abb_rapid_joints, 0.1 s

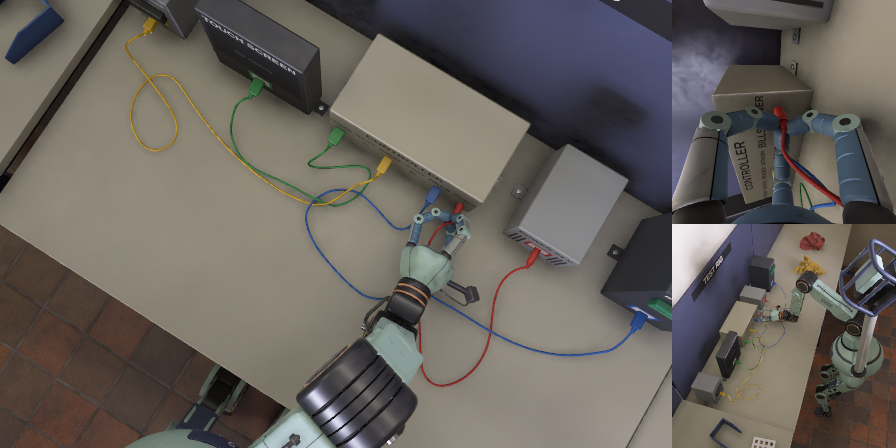R joints 16 55 112 160 68 31, 623 -110 51, 96 4 -28, -27 44 -86, 6, tips 0 -15 133, 7 7 130, -8 1 133. Torso joints 290. Base. Camera 391 -10 1184, 10 6 -99, 54 -84 0
MoveAbsJ [15.9,55.3,111.9,160.3,68.4,31.0], vmax, fine, tool0;
g_MoveTo 5.6;
Set_thumb [0.0,-14.6,132.6];
Set_index [7.3,6.8,129.6];
Set_middle [-7.7,1.4,132.8];
Set_torso [289.9];
Set_base [0.0,0.0,0.0];

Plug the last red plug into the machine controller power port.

MoveAbsJ [15.4,55.8,109.9,160.1,66.1,31.6], vmax, fine, tool0;
g_MoveTo 8.8;
Set_thumb [0.0,4.8,118.1];
Set_index [-12.7,-7.9,111.0];
Set_middle [16.7,-9.4,109.3];
Set_base [0.1,0.0,0.0];
